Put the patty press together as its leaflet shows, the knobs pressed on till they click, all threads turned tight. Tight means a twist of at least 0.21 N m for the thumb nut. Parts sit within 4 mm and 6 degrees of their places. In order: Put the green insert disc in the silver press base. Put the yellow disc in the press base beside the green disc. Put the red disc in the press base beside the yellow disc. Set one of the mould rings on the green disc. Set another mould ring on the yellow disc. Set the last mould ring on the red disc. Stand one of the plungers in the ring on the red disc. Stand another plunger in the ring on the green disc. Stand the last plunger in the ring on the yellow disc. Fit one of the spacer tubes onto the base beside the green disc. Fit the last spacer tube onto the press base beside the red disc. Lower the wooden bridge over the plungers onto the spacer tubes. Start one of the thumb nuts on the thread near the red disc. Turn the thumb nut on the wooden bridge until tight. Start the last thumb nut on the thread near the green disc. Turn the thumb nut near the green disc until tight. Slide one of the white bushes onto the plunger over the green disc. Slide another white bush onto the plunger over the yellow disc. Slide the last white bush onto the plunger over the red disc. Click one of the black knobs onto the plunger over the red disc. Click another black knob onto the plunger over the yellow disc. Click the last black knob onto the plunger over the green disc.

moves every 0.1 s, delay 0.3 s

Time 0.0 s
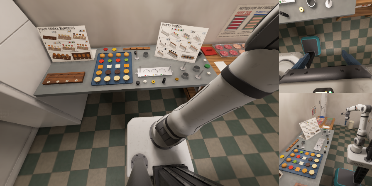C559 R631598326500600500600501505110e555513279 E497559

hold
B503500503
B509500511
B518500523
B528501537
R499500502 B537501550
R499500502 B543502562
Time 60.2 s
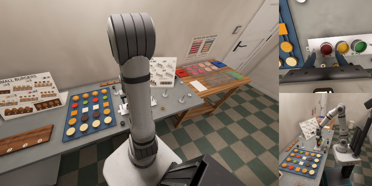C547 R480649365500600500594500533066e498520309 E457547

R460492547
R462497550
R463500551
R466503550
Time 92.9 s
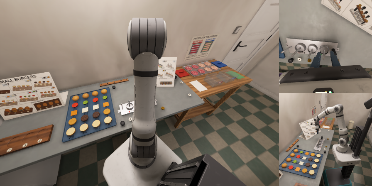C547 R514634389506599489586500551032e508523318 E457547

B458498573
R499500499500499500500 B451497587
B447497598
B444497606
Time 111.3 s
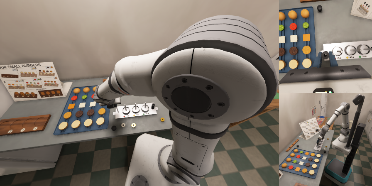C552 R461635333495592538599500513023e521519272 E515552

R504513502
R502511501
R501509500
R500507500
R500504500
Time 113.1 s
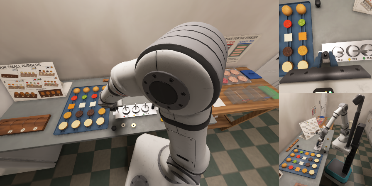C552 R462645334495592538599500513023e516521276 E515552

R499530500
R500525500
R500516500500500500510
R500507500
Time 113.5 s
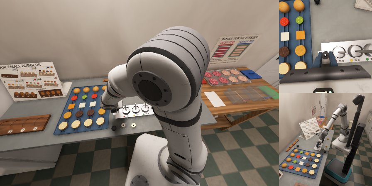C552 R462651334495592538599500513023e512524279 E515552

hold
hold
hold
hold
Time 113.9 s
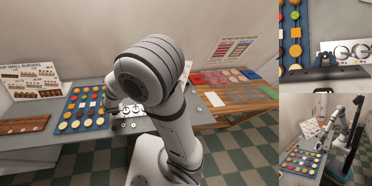C552 R462659334495592538599500513026e507527282 E515552

R501490500
R501477500
R501460503501500500500
R500453511501501500530
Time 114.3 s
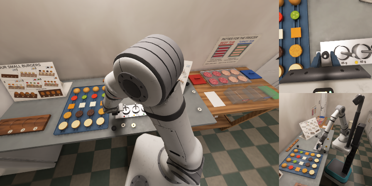C552 R462659334495592538599500513033e507527282 E515552

R500465533503501500500
R500483555504501500500
R501496568505501500500
R500499570506501501500
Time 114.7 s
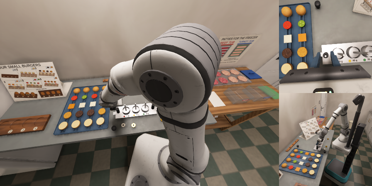C552 R462643337495592539599500512037e515522277 E515552

R501500569507500501500
R499502569506500501500
R498506570505501500500
R497509569504501500500
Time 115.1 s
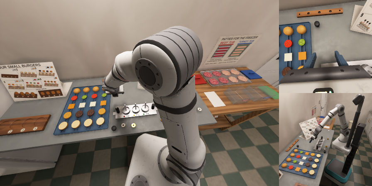C552 R462641363495589546599500511063e514525286 E515552

R495514567503500500500
R493517566
R492520565502500501500
R492521564
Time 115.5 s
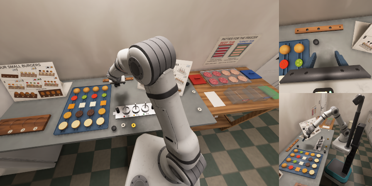C552 R461644391495586550599500510063e510534301 E515552

R492522559
R493521552
R495520538
R497517523
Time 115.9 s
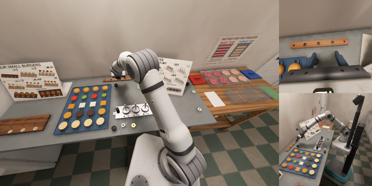C552 R458652417494586552599500510063e505550318 E515552

R498511509
hold
R500500500
hold
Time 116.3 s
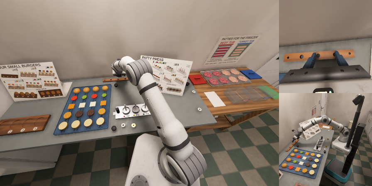C552 R457659430494585552599500511063e503565329 E515552

hold
R501510501
R502520502
R502525502
R501521501
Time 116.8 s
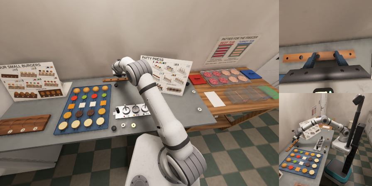C552 R457660431494585552599500511063e502566329 E515552

R500513497500501500500
R500508494
R501503491
R502500489
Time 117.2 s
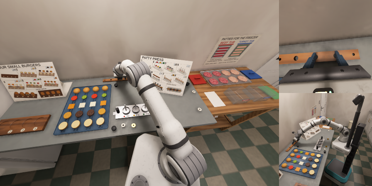C552 R457668431494585552599500511063e502570331 E515552

R502500487
R501500487
R501500488
R502500489
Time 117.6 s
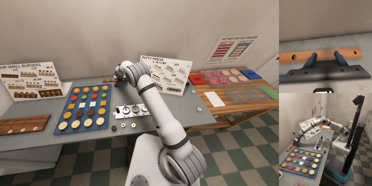C552 R458670428495585552600500510063e501569331 E515552

R501500493
hold
hold
hold
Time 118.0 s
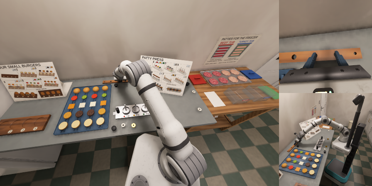C552 R458670424495585552600500510063e501565328 E515552

R500489500
R500479500499498499500
R499475500498493499500
R497481500495486499491
R496486500494481499500
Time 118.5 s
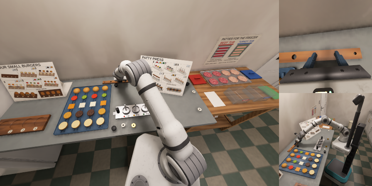C552 R458669423495585552600500510063e502564328 E515552

R495490499493478498500
R496492498492475496500
R495494498491471495500
R496497498490465493500
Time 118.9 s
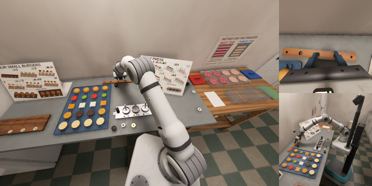C552 R457661423488588546597500526055e505561327 E515552

R495499497489461491500
R495500497490459489500
R497501497492458488500
R499502498494459487500
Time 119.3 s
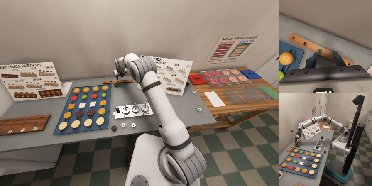C552 R455658422479594528579499562054e507564331 E515552

R499502498496462487500
R499503499498468488500
R499503500500474490500
R500507500500482494500
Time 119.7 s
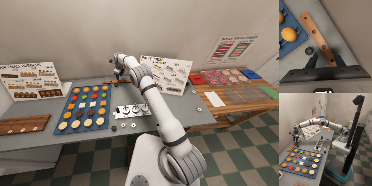C552 R454658421486599505532500595054e504580337 E515552

R500510500500489496500
R501508500
R500503500
hold
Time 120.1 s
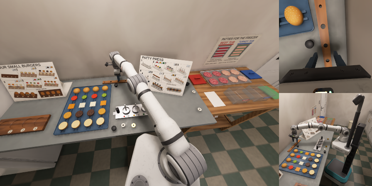C552 R454660421498600500494500600054e500595340 E515552

R500500500
hold
R500503500
R500508501500501500500
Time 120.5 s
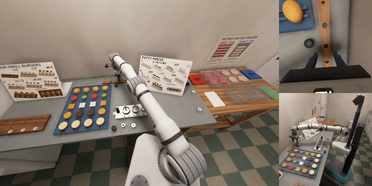C552 R454662421500600500490500600054e499597340 E515552

R500515502500502500500
R500520502
R500520501
R500515501
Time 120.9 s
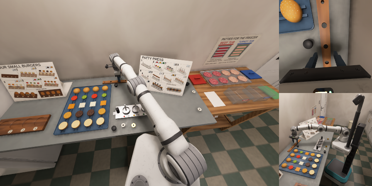C552 R454664421500600500491500600054e499598340 E515552

R500509501
R500504500
hold
hold
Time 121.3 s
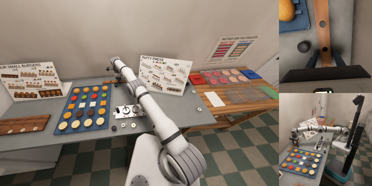C552 R454671422500600500492500600054e499604341 E515552

R500500500500500500472
hold
hold
hold
